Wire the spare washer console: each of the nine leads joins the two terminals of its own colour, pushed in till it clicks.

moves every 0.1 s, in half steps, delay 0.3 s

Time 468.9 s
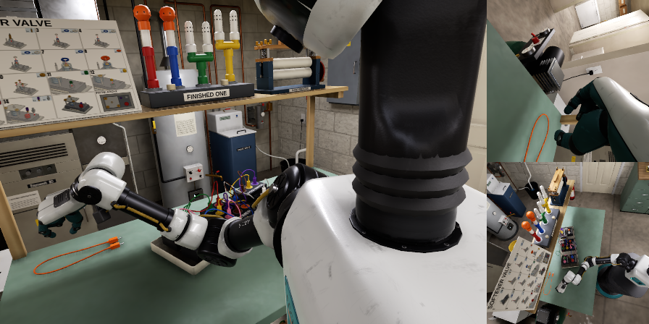C519 R383592403467586540411487456016t515525625i515568625m506544574r490540566l479540559e483598392

R510530572473570500500
R510532572473568502500
R510530572473568502500
R512532576473568500500
R511530574473568500500
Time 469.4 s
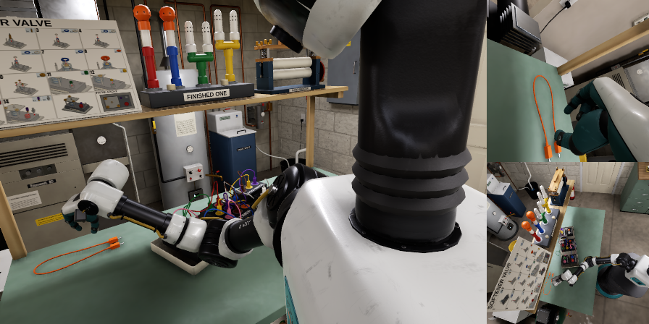C519 R386601421488594531403483515016t515525625i515568625m506544574r490540566l479540559e484598391

R510532572473568502500
R512534570473566502500
R512540557477554501500
R509546543484540501500
R505548523492524501500
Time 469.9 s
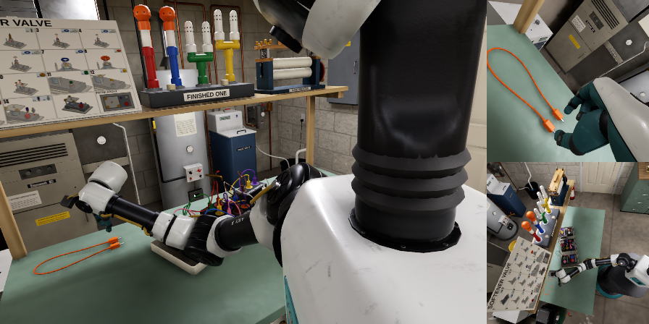C519 R388610439499599510428492569016t515525625i515568625m506544574r490540566l479540559e477594389

R503542510
R504524499
hold
R503496497500500500500
hold
